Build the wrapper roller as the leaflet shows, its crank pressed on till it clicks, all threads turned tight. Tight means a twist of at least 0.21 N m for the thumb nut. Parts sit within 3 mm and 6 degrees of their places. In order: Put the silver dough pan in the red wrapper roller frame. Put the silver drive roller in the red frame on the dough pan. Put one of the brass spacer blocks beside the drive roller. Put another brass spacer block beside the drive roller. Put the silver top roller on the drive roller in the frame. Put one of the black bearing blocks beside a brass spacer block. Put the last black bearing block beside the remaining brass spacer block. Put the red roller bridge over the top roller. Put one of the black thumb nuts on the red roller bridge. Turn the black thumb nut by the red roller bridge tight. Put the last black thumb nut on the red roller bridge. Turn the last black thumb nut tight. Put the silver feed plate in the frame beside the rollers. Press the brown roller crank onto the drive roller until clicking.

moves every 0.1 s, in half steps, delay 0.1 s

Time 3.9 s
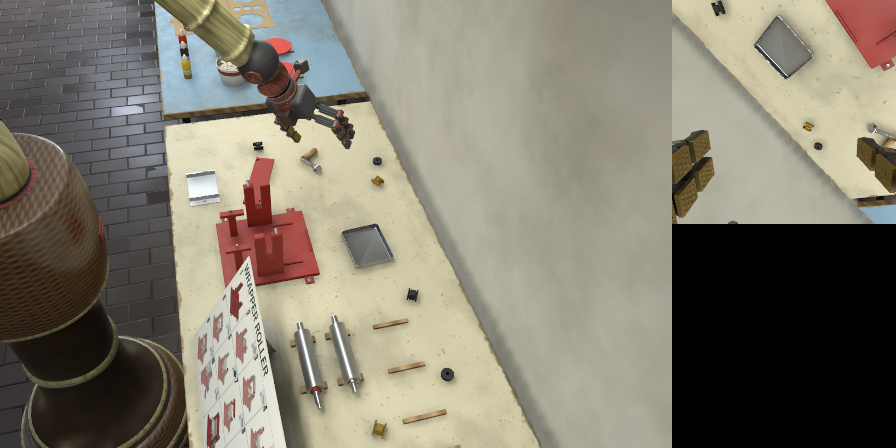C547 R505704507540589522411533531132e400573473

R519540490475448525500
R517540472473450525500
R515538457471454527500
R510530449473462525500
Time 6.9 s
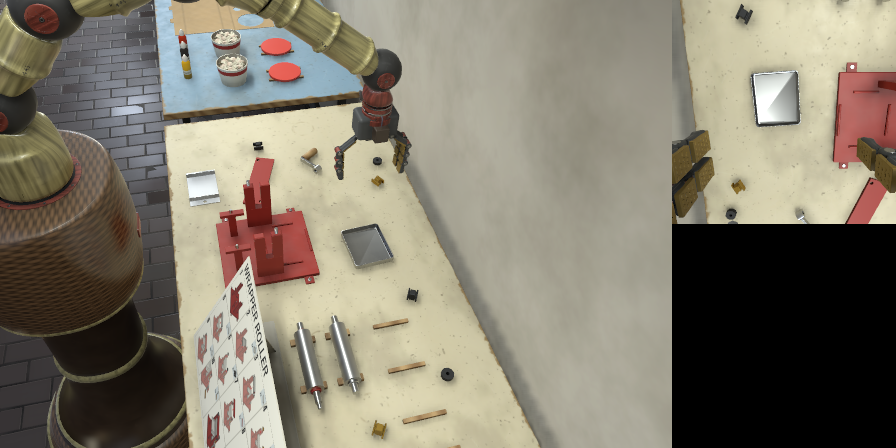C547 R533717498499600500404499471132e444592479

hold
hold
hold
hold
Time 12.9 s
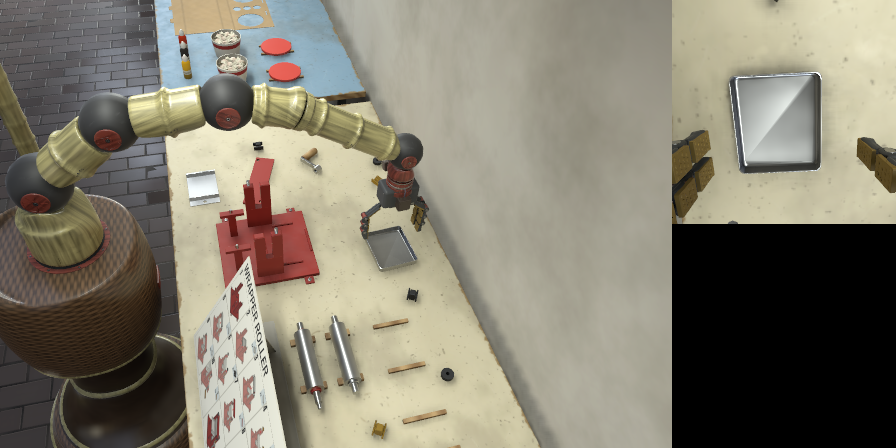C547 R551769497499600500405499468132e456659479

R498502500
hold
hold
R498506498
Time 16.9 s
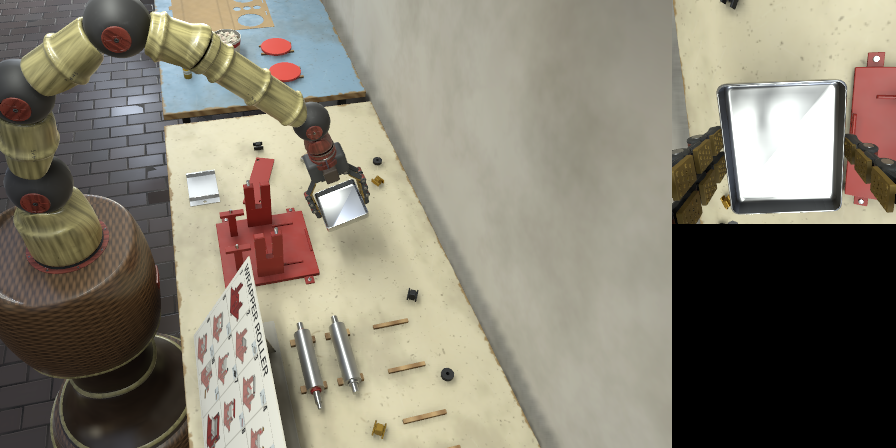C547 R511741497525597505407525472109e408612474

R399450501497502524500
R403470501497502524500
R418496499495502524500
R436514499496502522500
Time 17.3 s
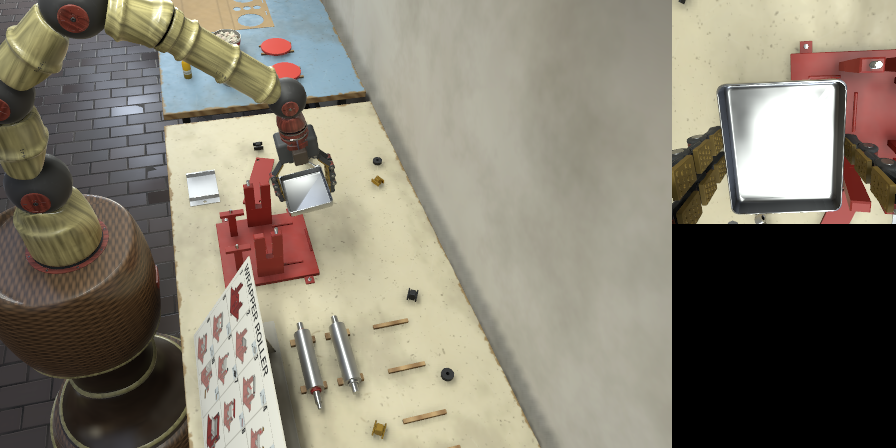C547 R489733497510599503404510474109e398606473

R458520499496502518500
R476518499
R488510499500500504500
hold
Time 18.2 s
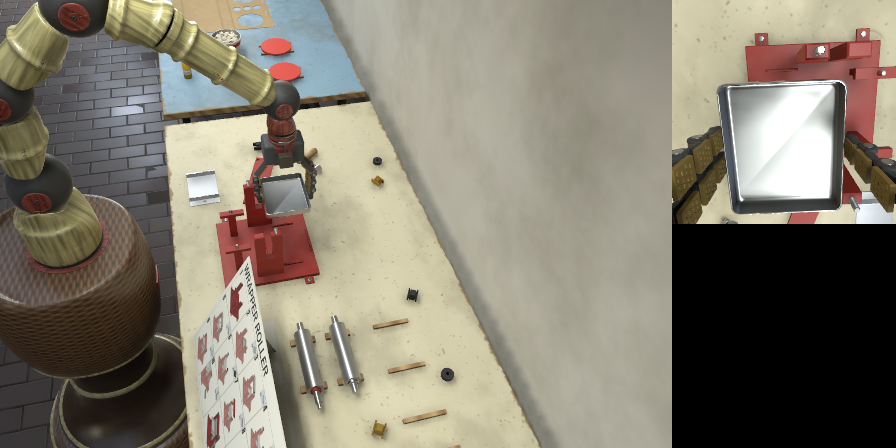C547 R481738497500600500403500475109e399607474

R498496496
hold
R498496496
Re525484507
hold
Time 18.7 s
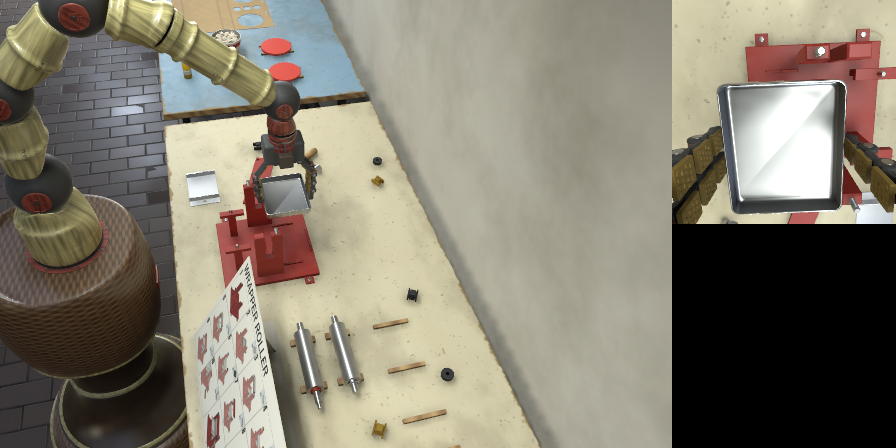C547 R481738497500600500403500475109e400606474

R500500498
R500510498
R498526498502500500500
R498550498
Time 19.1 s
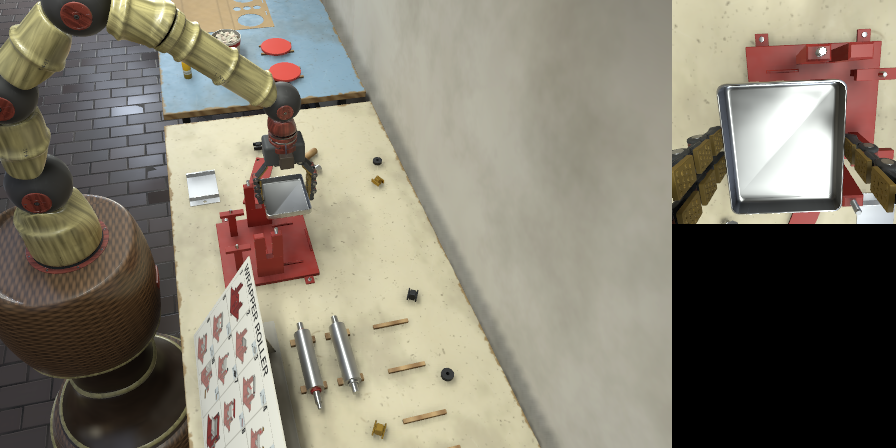C547 R481740497500600500403500475109e402607474

R500570498
R500584498
R498588498
R496588498
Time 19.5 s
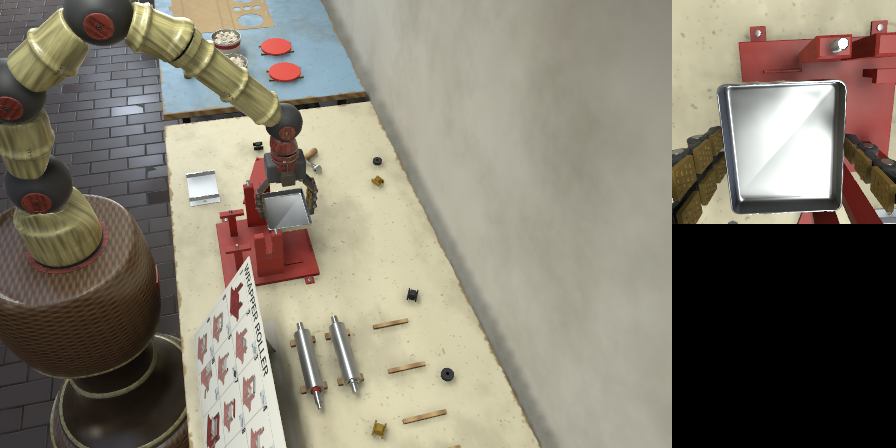C547 R482757497499600501403499475109e411615477

R496582498
R496568498
R496552498
R498532500
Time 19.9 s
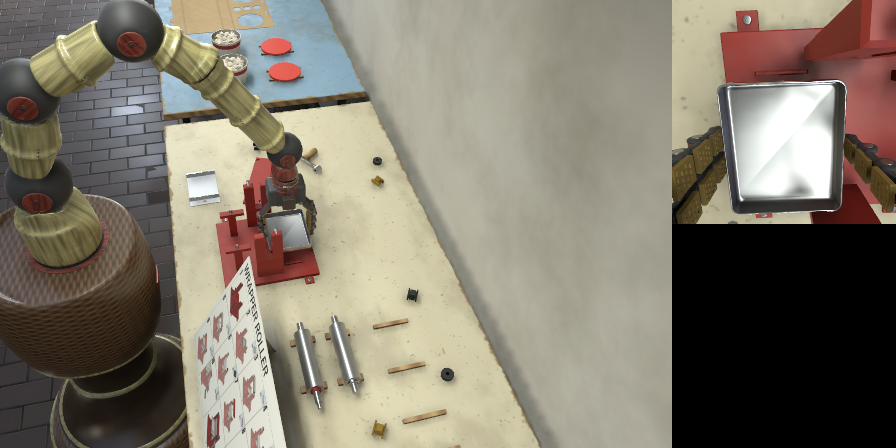C547 R481774497499600501403499475109e420623479

R498518498502500498500
R498504498
hold
hold
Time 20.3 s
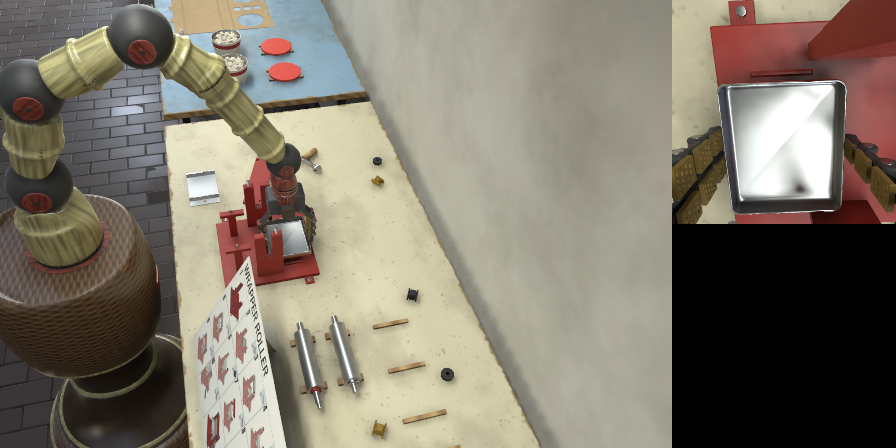C547 R481778497500600502403501475109e421624479

hold
R500498498498498500500
R500500496496498498500
R501502494496500496500
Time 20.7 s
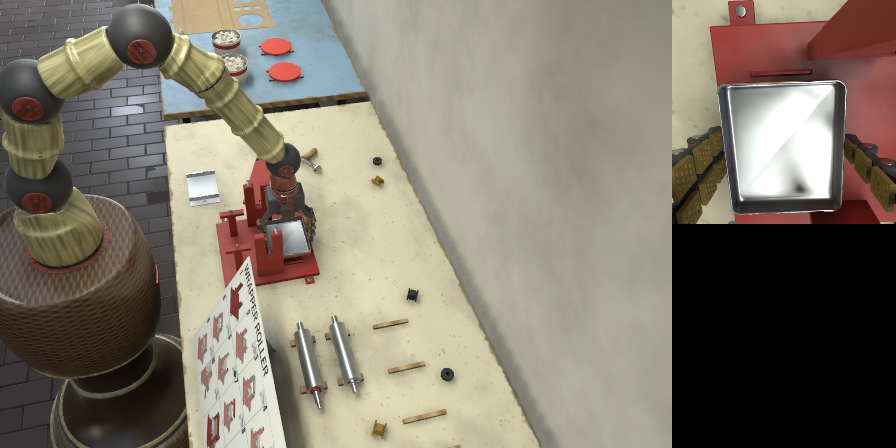C547 R481778497500600501403500474109e421625480

R501504494498500498500
R498504496
R498506498
R498506498
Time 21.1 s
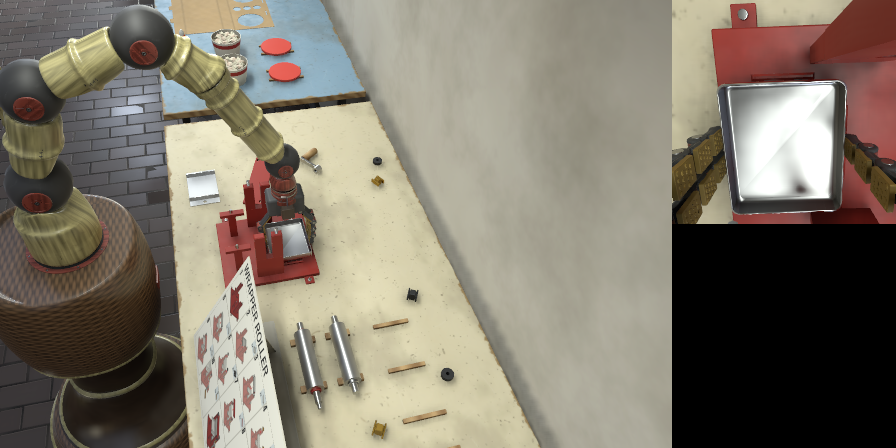C547 R482780497502600499403501474109e422626480

R498506498
R498504498
R498504498
R498496498
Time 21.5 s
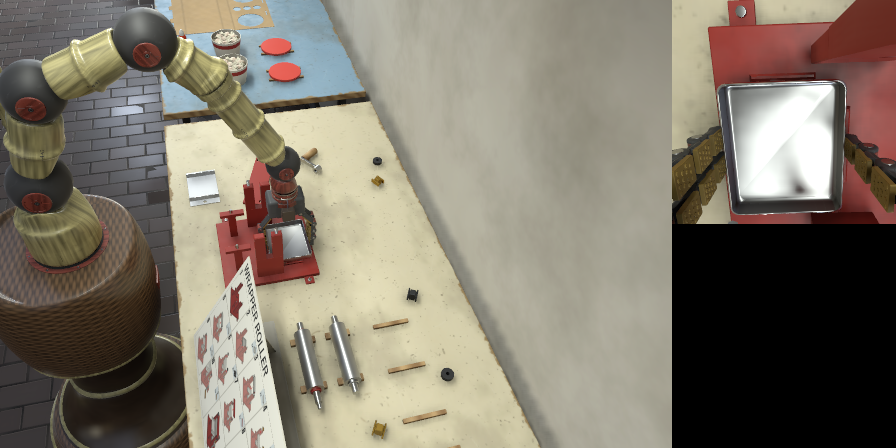C547 R482781497501600499403501474109e423626480

hold
hold
hold
hold
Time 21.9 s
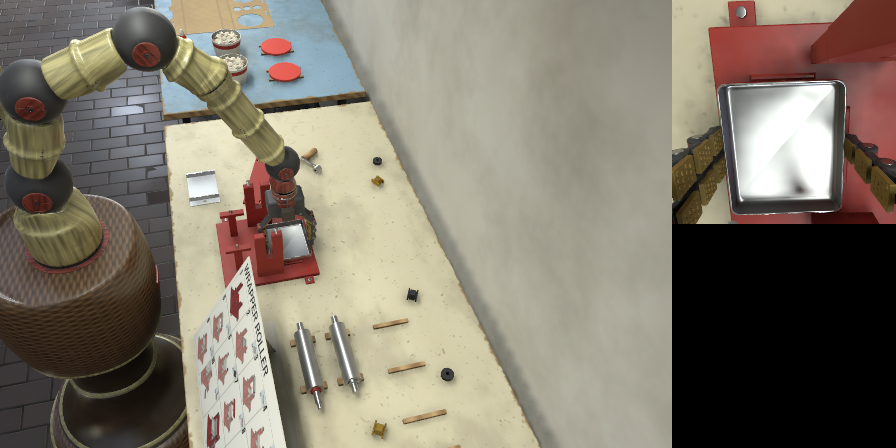C547 R482781497501600499403501474109e422626480

hold
R498498498500500500514
hold
hold
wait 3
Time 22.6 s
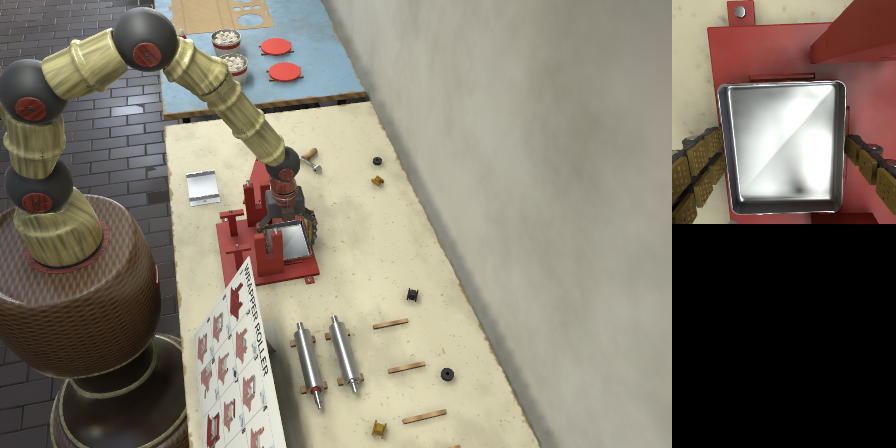C547 R482781497501600499403501474122e422626480

hold
hold
R498484498
R498466498
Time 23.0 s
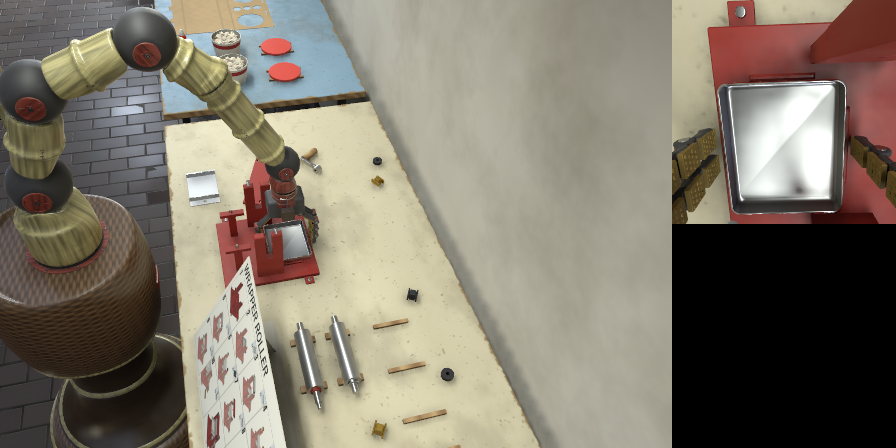C547 R482780497501600499403501474123e422626480

R500442498
R500420498
R500398498
R498386498500500500500
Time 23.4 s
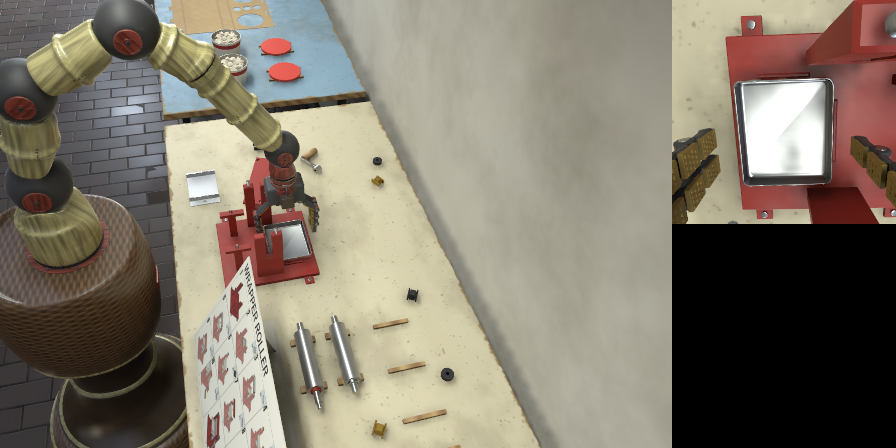C547 R482764497502600499403502474123e413617478

R500382496
R503384490500500498460
R505396472499500492460
R509410453500500484460
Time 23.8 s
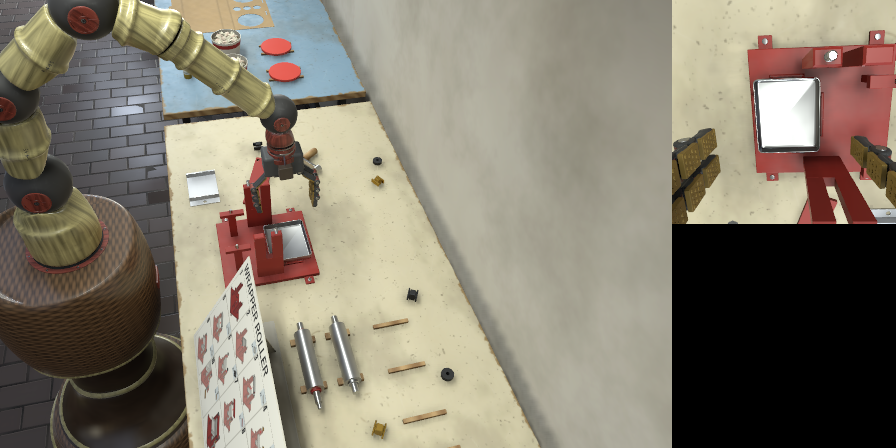C547 R482740494506600499404505474124e399606473

R516426429501500476500
R520438410502500468460
R523452398500500466460
R524460390498500468460
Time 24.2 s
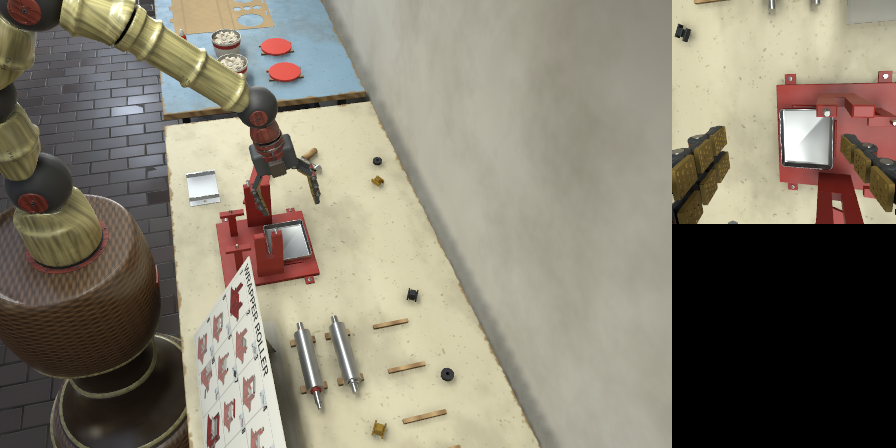C547 R487727476528596501407527474100e383600465

R527470386495502475460
R527480386494502483465
R525496386492502495500
R523510386491502505500
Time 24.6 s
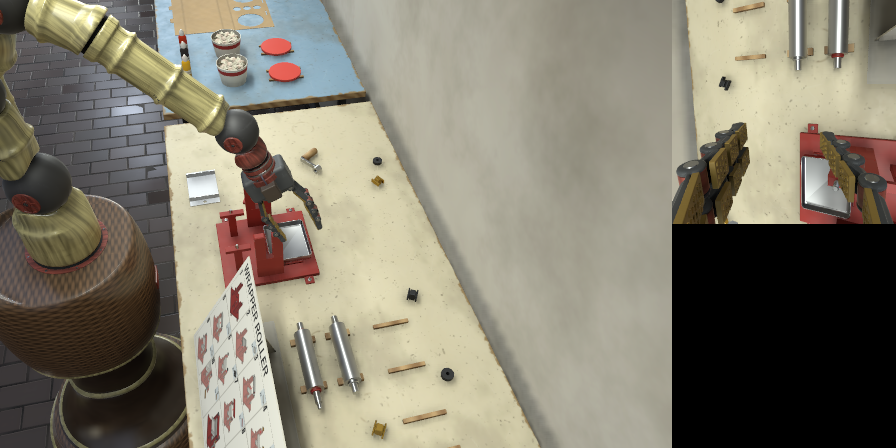C547 R493723452539592498411538474063e380599460

R520526392494502519500
R517542397498502532500
R516558407504502541500
R513568415507500547500
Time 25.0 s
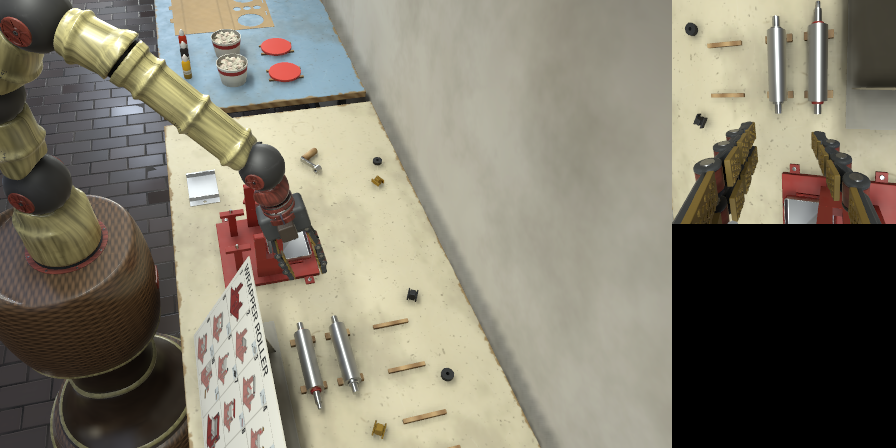C547 R497731430519598498405518474056e399605452

R511572421506500551500
R510574425506500551500
R507578436505500543500
R503582452504502533500
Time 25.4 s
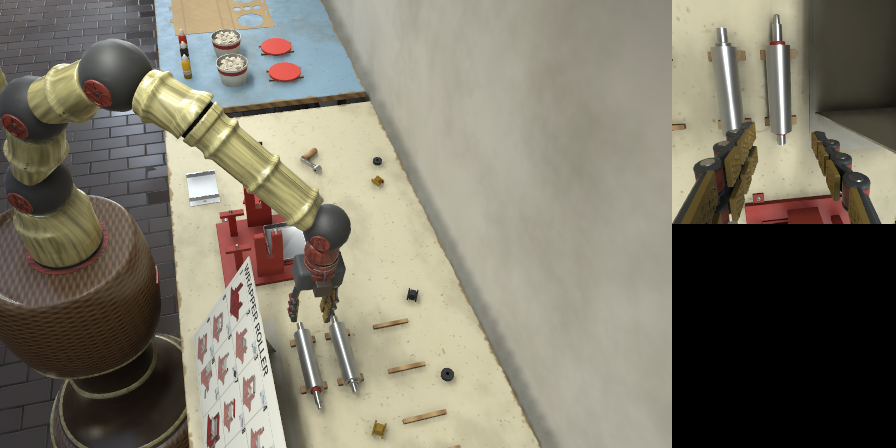C547 R500748413482598504405483474056e427624438

R499576472502500520500
R497564488501500508500
R498544498
R498526502498500500500
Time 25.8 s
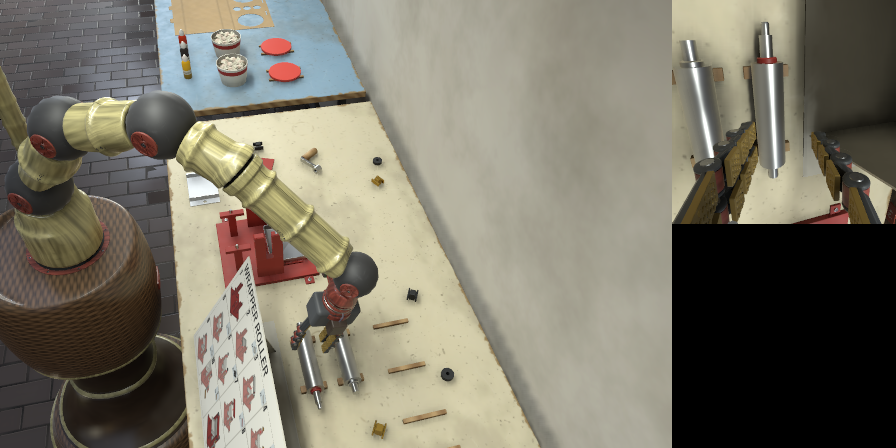C547 R501763409472596506407474474056e437637433

R498510502
hold
hold
hold
R498496502e485538508
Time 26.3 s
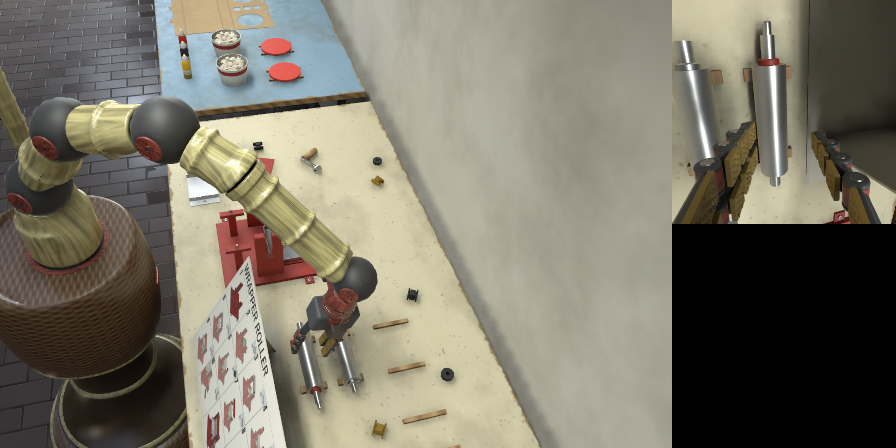C547 R501765409471596505407474474056e438638433

R498496504
R497496506
Re485536508
Re485538508
Re485538506
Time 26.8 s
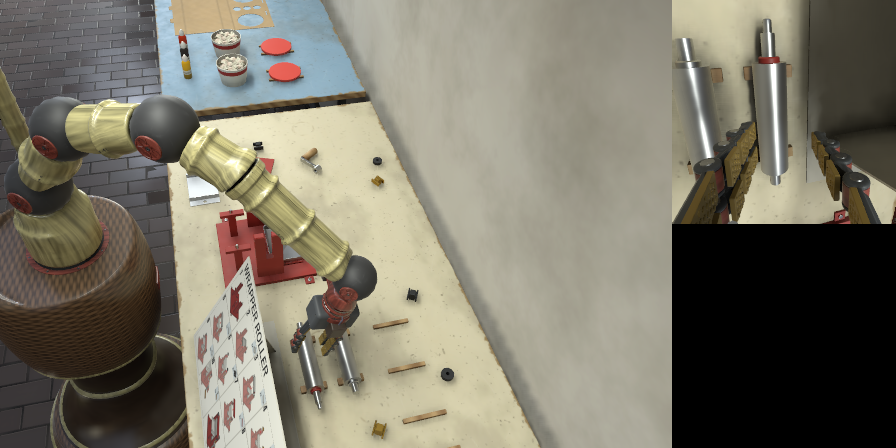C547 R501765409471596505407474474056e438638434

Re485538506
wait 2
R498506502
R498518502
R496534502
R498546502
R496548502
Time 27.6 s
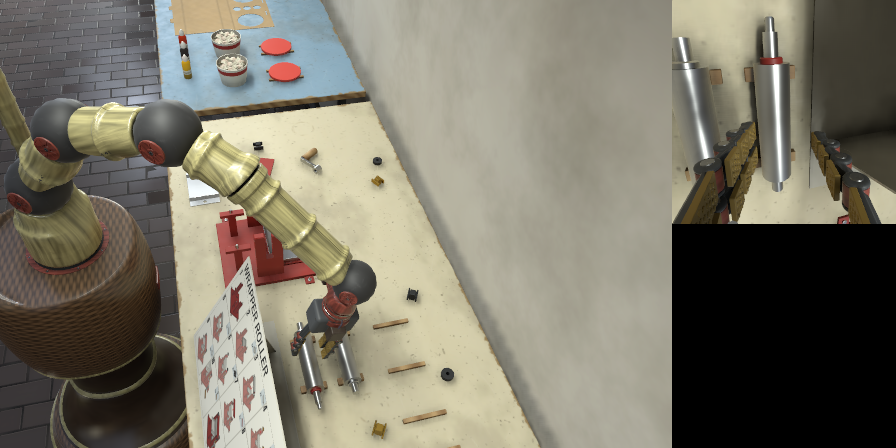C547 R500771409471596505407474474056e441642433

R498542502
R498526500
R496512502
R498500502
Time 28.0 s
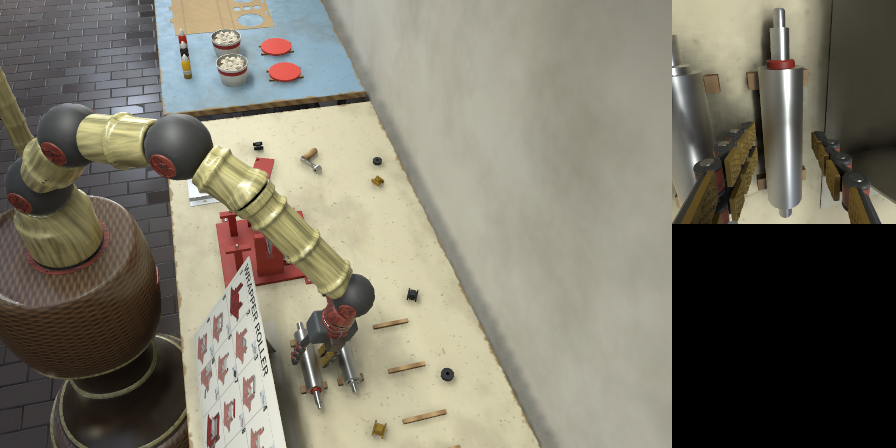C547 R500779409471596505407473474056e443646432

hold
hold
R498496500500500498472
hold
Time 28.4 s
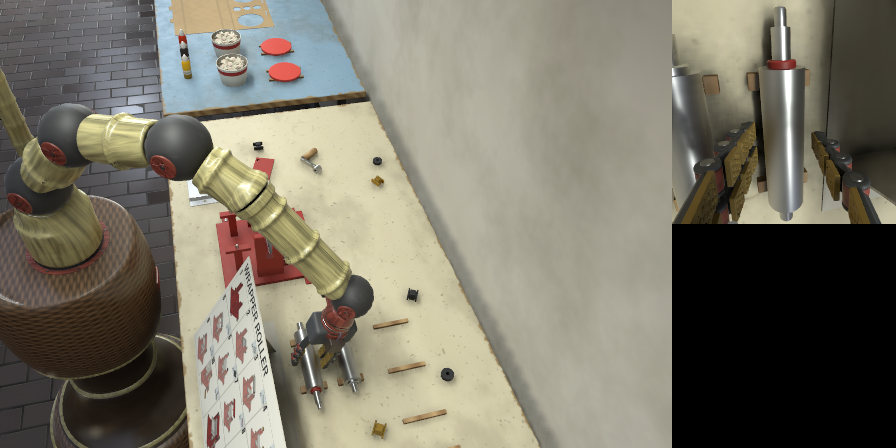C547 R500780410472596505407474474056e443646432

hold
hold
hold
hold
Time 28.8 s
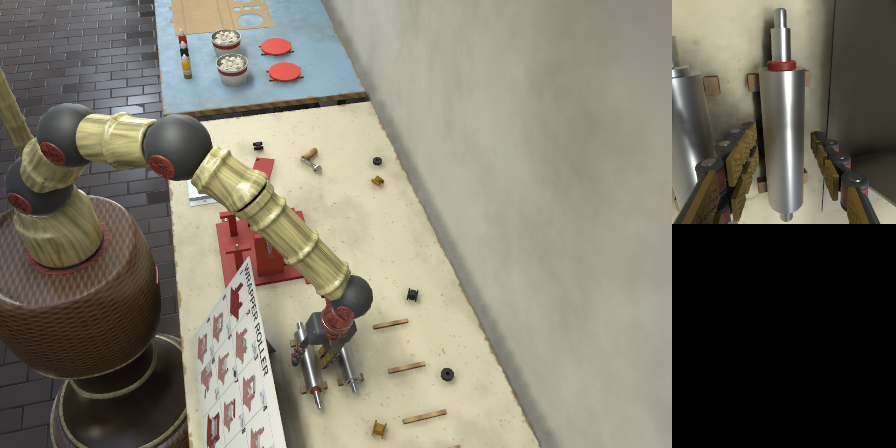C547 R500780409472596505407474474048e442646432

hold
hold
hold
hold
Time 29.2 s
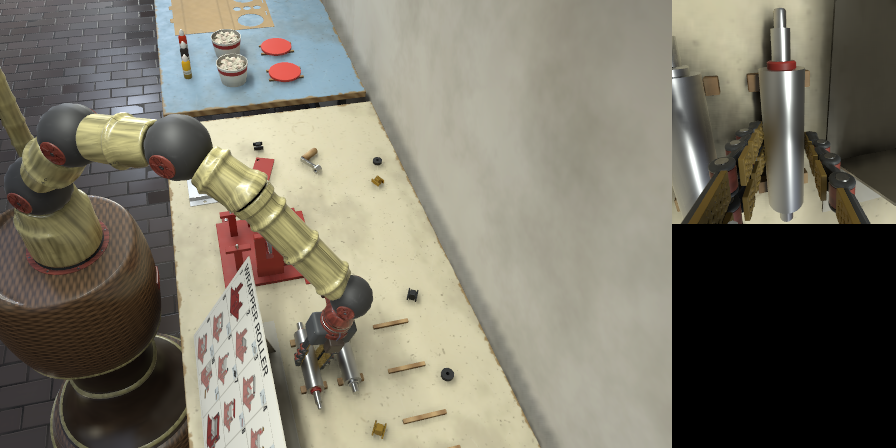C547 R500780409472596505407474475040e442646432

hold
R498484504
R495468508500498498500
R494440513497500490500
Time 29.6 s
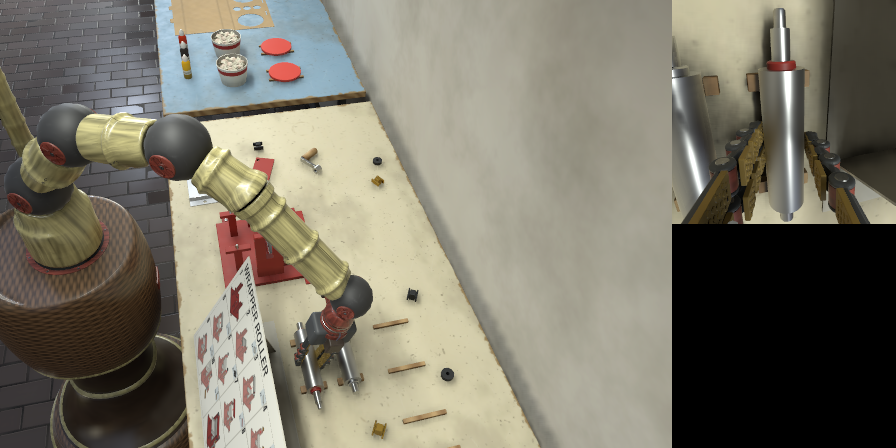C547 R500779410472596506407474474039e441644432

R492418521496500483500
R486392535496500477500
R483384542495500473500
R483382546495500469500
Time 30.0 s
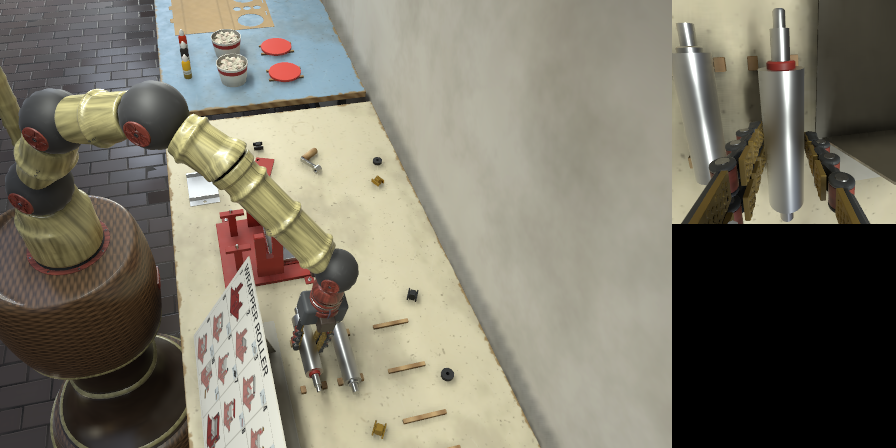C547 R498761415487599502404488474039e425624440

R480388550495500469500
R482386550494500467500
R480388550494500467500
R480386550496498467500
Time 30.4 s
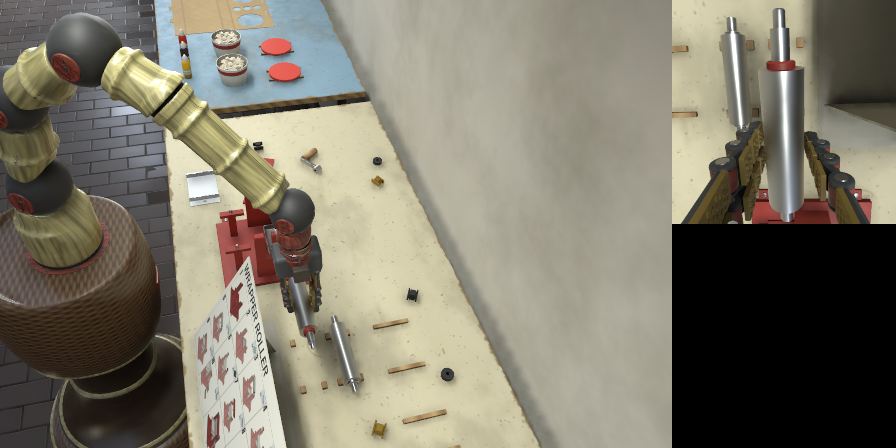C547 R494738426513599497404511474039e399606451

R478390552495498469500
R475404560497500472500
R472422569498500478500
R467444581502498486500
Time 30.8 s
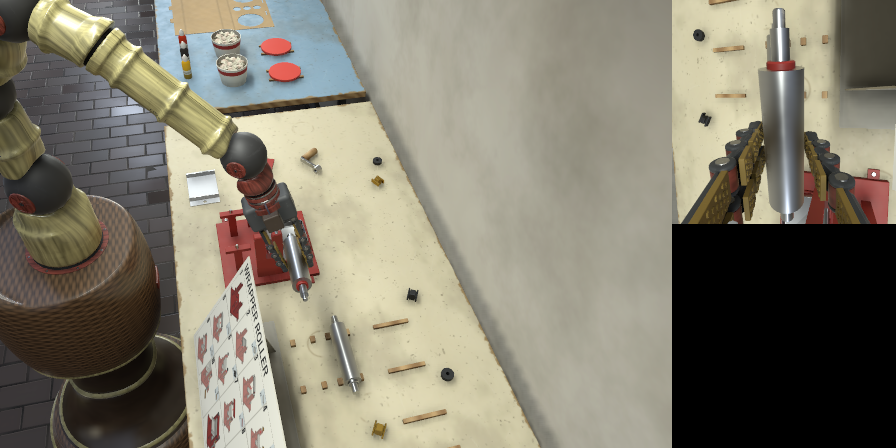C547 R489718439535593494409532473039e374598459

R462464592507496493500
R457486602510496499500
R454502606511496505500
R454514606513496511500
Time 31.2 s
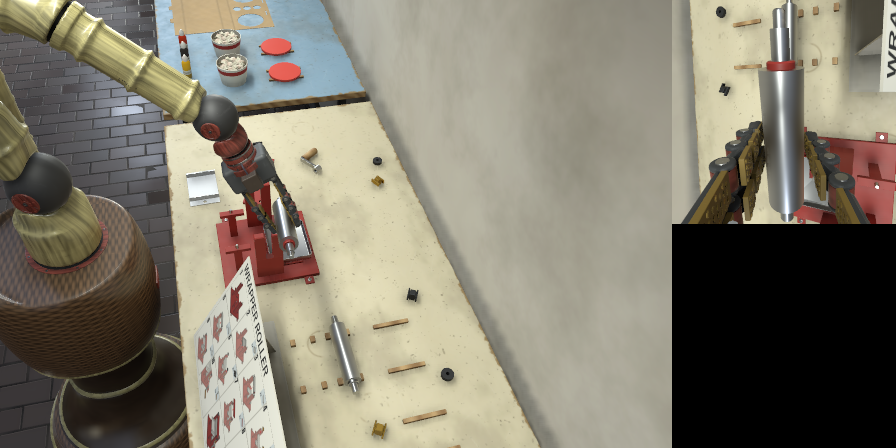C547 R481713459539592499411537473039e363596462

R454524604516496518500
R457532600516496520500
R459540594516496522500
R463550578514496520500
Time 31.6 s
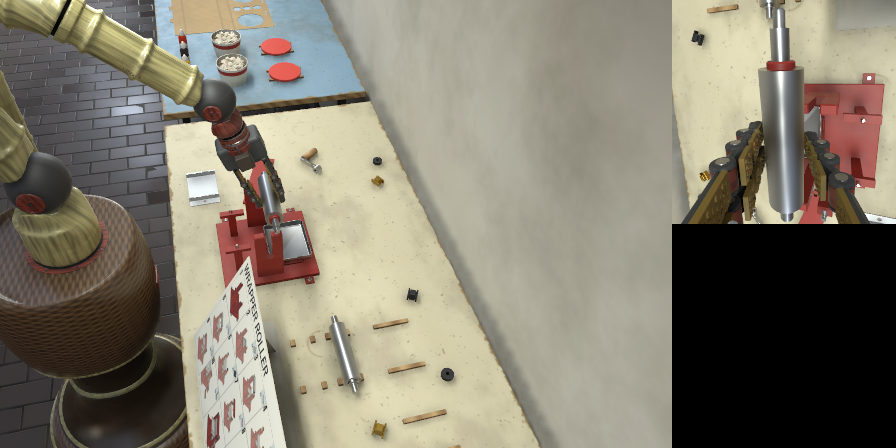C547 R471720482527596509408528474039e367597464

R471558559513496513500
R480560536509498509500
R488552515
R496536504502500502500
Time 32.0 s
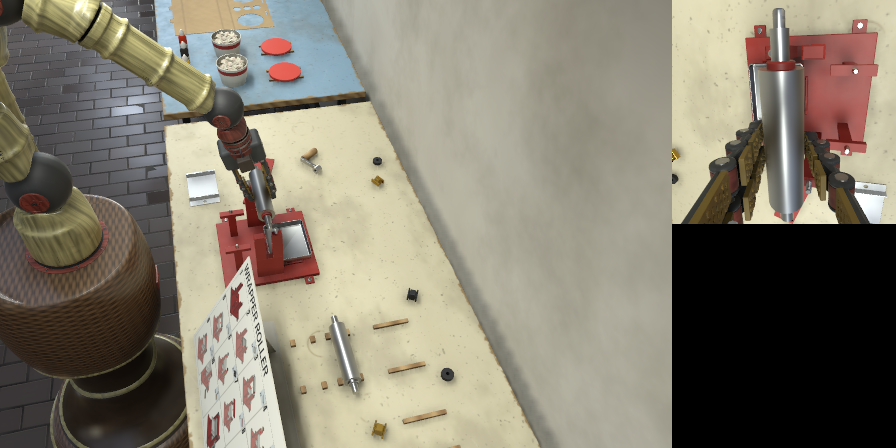C547 R466734494517597516406521474039e376599466

R498518498
R498504498
hold
hold
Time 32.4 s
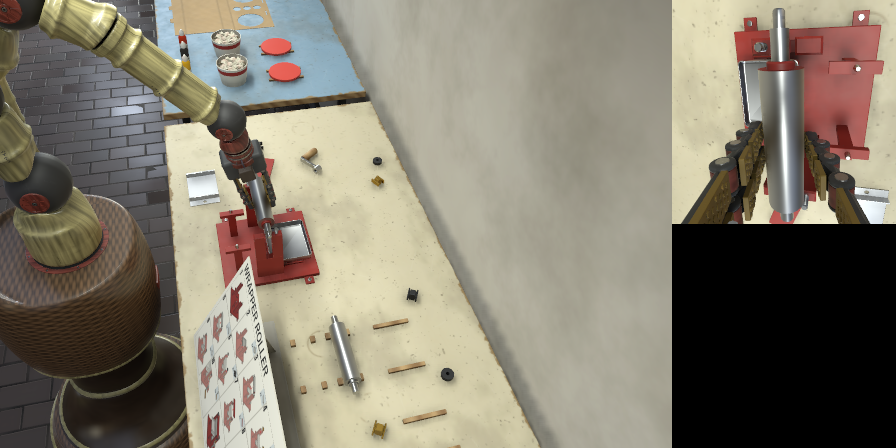C547 R466739494517597516406521474039e378600467

hold
hold
hold
R498492496
R499492494
